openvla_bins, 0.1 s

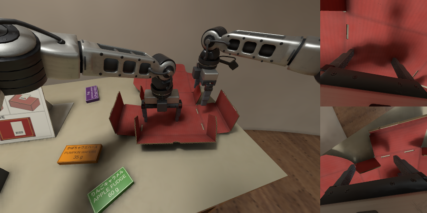R 167 -55 533, 0 74 67, 2 67 -74, 110. L 5 45 494, 0 75 67, 100 -2 2, 110. Base. Head -10 42. Camera 378, 0 -75 -67

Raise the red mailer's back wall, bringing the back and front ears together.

128 129 121 128 128 128 255 128 128 128 128 128 128 255 128 128 128 128 128
